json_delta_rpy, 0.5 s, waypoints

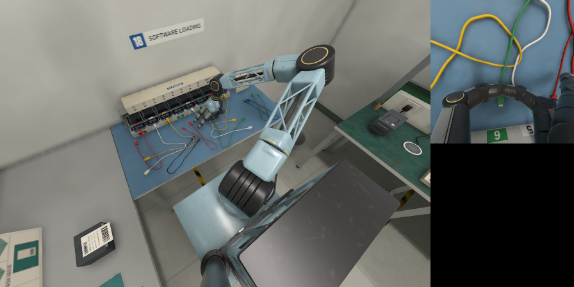R 600 -227 808, 1 19 -98, 3 98 19, 0, tips 0 -12 158, 30 117 163, 0 7 161, -30 113 166. Base. Camera -3 163 1631, 44 -31 -85, -57 -82 0

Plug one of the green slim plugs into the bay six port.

{"arm": {"position": {"x": 0.3, "y": 0.4, "z": 41.4}, "thumb": {"thumb_x": 0.0, "thumb_y": 7.5, "thumb_z": -4.5}, "index": {"index_x": 0.0, "index_y": -15.2, "index_z": 10.0}, "middle": {"middle_x": 0.0, "middle_y": -12.0, "middle_z": -6.9}, "ring": {"ring_x": 0.0, "ring_y": -9.1, "ring_z": 6.0}}}
